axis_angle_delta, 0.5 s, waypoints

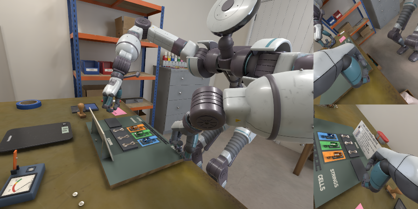R 700 -195 65, 0 0 -100, 77 64 0, 3, tips 24 41 134, 27 76 135, 9 54 93. L 572 196 24, 0 0 -100, 23 97 0, 3, tips 24 -42 133, 27 -76 136, 9 -54 93. Base. Camera 918 526 357, -53 -79 -31, -84 53 9

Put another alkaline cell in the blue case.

right position: 0.0 0.0 0.0; gripper: 0.3; thumb: 0.0 -0.1 0.0; index: 0.0 0.0 0.0; middle: 0.0 0.0 0.0
left position: 0.0 0.0 0.0; gripper: 0.0; thumb: 0.0 -0.7 0.0; index: 0.1 1.1 0.0; middle: 0.0 0.0 0.0
